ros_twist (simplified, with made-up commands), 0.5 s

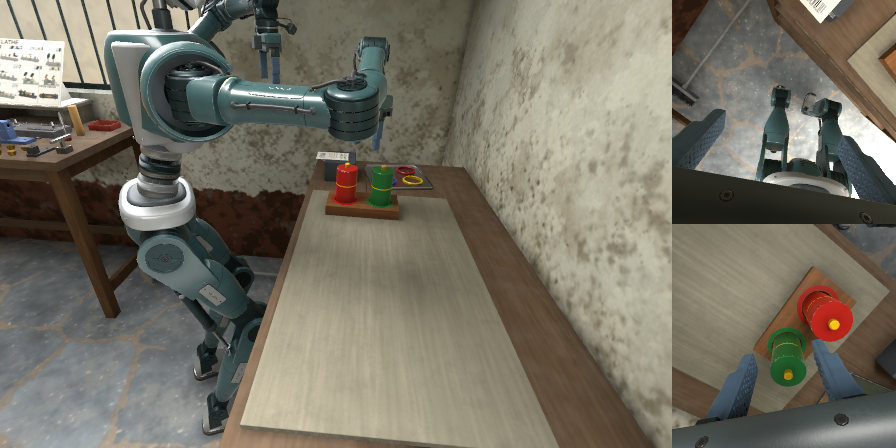R 447 -214 1053, 0 0 -100, -30 95 0, 55. L 313 163 1160, 0 0 -100, 0 -100 0, 110. Base. Camera -18 -962 1321, 40 76 -51, 90 -44 4

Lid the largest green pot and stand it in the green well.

right_twist: {linear: {x: -0.125, y: -0.022, z: 0.019}, angular: {x: 0.00, y: 0.01, z: 0.00}}
right_gripper: {position: 0.110}
left_twist: {linear: {x: 0.000, y: 0.000, z: 0.000}, angular: {x: 0.00, y: 0.00, z: 0.00}}
left_gripper: {position: 0.110}
cmd_vel: {linear: {x: 0.000, y: 0.000}, angular: {z: 0.000}}
